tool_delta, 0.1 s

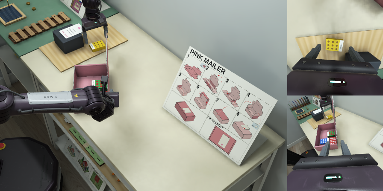R -153 1081 1045, -4 50 87, 100 3 3, 36. L -242 1217 1551, 3 100 -6, -89 0 -46, 94. Base. Camera 2090, 0 73 69, 100 0 0

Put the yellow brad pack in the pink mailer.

R500500500 L498499503501500502500 B500500500
